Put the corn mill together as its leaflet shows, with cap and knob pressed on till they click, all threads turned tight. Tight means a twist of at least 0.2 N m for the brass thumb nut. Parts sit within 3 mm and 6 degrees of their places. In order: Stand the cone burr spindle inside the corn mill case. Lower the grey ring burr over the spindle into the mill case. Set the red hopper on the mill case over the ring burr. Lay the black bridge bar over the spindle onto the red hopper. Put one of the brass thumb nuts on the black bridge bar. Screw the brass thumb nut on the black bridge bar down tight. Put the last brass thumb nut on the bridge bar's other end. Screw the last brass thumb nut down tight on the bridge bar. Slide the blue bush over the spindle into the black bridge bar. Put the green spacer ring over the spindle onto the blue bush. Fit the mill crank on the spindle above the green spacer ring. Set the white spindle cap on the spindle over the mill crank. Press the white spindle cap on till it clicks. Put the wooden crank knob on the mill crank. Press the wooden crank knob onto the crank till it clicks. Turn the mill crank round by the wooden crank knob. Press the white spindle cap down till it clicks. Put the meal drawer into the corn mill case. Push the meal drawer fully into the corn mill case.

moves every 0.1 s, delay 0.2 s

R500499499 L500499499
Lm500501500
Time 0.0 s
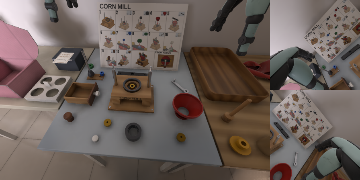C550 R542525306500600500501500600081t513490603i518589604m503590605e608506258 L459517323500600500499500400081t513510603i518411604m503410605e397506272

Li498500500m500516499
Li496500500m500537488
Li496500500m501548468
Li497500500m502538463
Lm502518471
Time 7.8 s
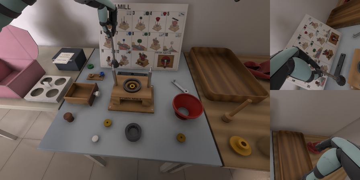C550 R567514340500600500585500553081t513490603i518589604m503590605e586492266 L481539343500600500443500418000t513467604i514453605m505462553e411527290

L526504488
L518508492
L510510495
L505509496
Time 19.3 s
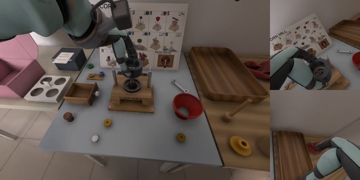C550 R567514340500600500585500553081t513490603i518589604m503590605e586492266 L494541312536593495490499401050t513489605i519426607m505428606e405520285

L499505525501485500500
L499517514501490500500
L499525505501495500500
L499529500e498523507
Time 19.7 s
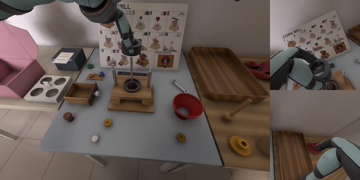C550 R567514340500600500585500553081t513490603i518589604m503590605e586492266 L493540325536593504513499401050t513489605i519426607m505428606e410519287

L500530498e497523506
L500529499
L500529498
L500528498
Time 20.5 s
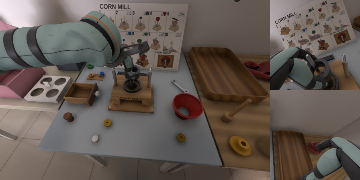C550 R567514340500600500585500553081t513490603i518589604m503590605e586492266 L494566327535593506516500401050t513489605i519426607m505428606e408534290

hold
hold
hold
L500498497501500498500
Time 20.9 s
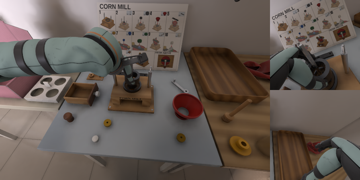C550 R567514340500600500585500553081t513490603i518589604m503590605e586492266 L493570327536593506516500401050t513489605i519426607m505428606e408536290

L499500496502500497500
L499503497501500498500
L499506498
L500508498
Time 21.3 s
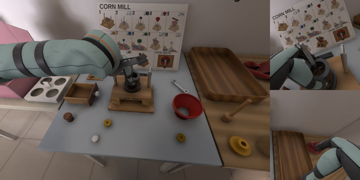C550 R567514340500600500585500553081t513490603i518589604m503590605e586492266 L493571326538592507516501401050t513489605i519426607m505428606e406537290

L500509499
L499509499
L499508498
L500505499
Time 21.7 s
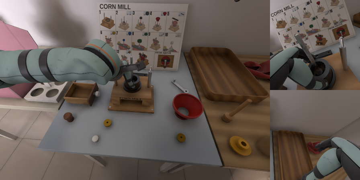C550 R567514340500600500585500553081t513490603i518589604m503590605e586492266 L493575326538592507516501401050t513489605i519426607m505428606e406540290

Lt499481497m500515497
hold
hold
L500500499t500485498m499511498
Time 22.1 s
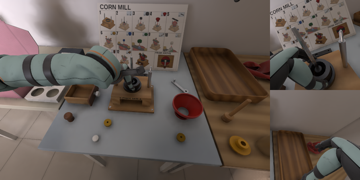C549 R567514340500600500585500553081t513490603i518589604m503590605e586492267 L493577326538592508516501401050t513490605i519426607m506429605e406541291

L500498499t500495500m500504500
L500497500t500501500i500499500m500499500
L500495500t500501500i500498500
L500486499t501501500i500497500m500498500
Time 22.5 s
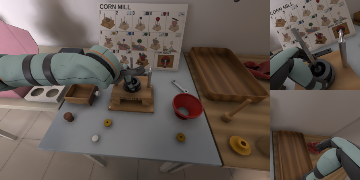C550 R567514340500600500585500553081t513490603i518589604m503590605e586492266 L493576326538592507516501401052t512492605i519427607m506429605e406541290

L499476498t501502500i500497500m500498500
L495470498t501505500i500495500m500494500
L491467497t500507500i500493499
L488465496500502501500
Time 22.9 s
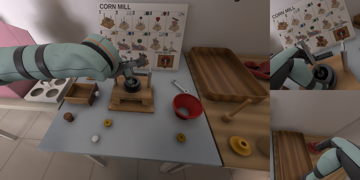C550 R567514340500600500585500553081t513490603i518589604m503590605e586492266 L492568326538592507516501401058t513494605i520422607m506426605e405535289

L487462496500504502500
L491457493499506504500i501498499
L500455490499508506500i501499498
L517465487500509506500i501498498
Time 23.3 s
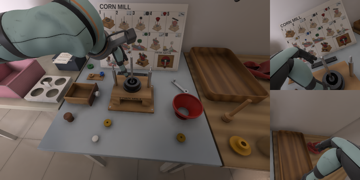C550 R567514340500600500585500553081t513490603i518589604m503590605e586492266 L488552324536593504510501401066t513500605i519420607m506422605e402526285

L532479485500510506500i500502498
L542494484500510506500
L547505484500510506500e545498515
L548513485500510506500e546506515
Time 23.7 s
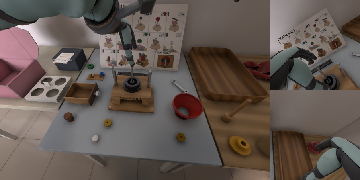C550 R567514340500600500585500553081t513490603i518589604m503590605e586492266 L499542318527596499496501400066t513500605i520421605m506422605e414517288

L547518486501510506500
L545521487502510506500
L544524487502511506500
L542528488502511506500
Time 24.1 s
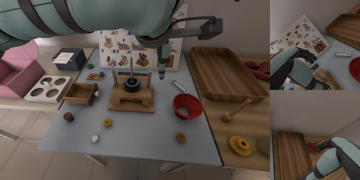C550 R567514340500600500585500553081t513490603i518589604m503590605e586492266 L520550312516599497480500402066t513500605i520422605m506422605e434519293

L539531489502510506500
L535534491502510505500
L530536492502510505500
L520532494502508504500
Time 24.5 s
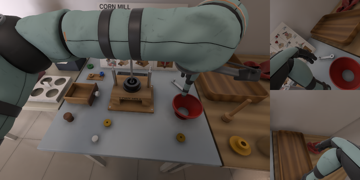C550 R567514340500600500585500553081t513490603i518589604m503590605e586492266 L537564308505600497465499406066t513500605i520422605m506422605e452526294

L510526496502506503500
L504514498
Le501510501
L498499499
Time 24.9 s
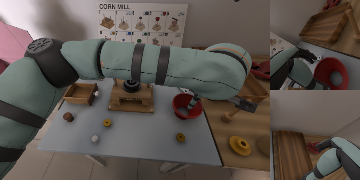C550 R567514340500600500585500553081t513490603i518589604m503590605e586492266 L544576306500600499456499410066t513500605i520422605m506422605e459533294

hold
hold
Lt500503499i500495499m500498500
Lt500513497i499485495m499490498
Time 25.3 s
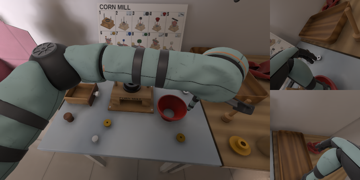C550 R567515340500600500585500553081t513490603i518589604m503590605e586492266 L544576306500600500457500410066t513500605i520422605m506422605e459534294

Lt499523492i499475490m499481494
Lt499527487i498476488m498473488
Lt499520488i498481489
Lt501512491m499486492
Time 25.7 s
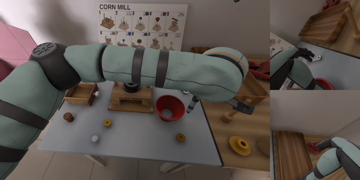C550 R567515340500600500585500553081t513490603i518589604m503590605e586492266 L544576306500600499457500410081t512519599i519400597m505405600e459534294

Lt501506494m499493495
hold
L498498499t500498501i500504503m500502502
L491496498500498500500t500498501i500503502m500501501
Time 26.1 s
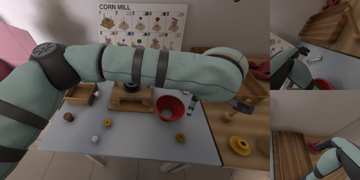C550 R567515340500600500585500553081t513490603i518589604m503590605e586492266 L544576306500600499457500410081t513531590i517390590m503390591e459534294

L482494497500495500500t500495504i500506504m500503502
L473494496501492500500t500498502i500502501m500502502
L467495496500491500500t500496502i500504502m500502501
L471500497500492500500t500501499i500499500m500501501
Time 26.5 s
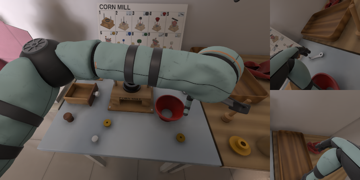C550 R567515340500600500585500553081t513490603i518589604m503590605e586492266 L537575305500600500463500407081t513527592i517395594m503393593e453531295

L479505497500493500500t500499500i500501501m500501500
L489504498t500495503i500505502m500503501
L496500499500498501500t500501500i501500500m500499500
Lt500498502i500502501m500501501
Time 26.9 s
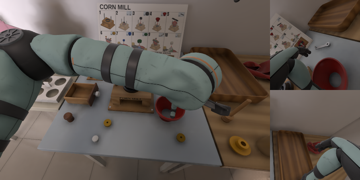C550 R567515340500600500585500553081t513490603i518589604m503590605e586492266 L528576305501600500472500404081t513526593i517396595m503394594e447529295

Lt500495503i500504502m500503501
Lt500502499i500498499m500499500
Li500496498m500499500
L499499499
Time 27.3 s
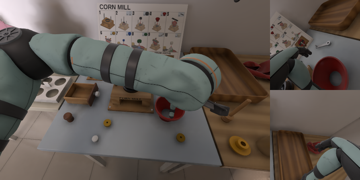C550 R567515340500600500585500553081t513490603i518589604m503590605e586492266 L527576305500600500473500404081t513522596i518400596m503396595e447528295

L498499499
hold
hold
hold
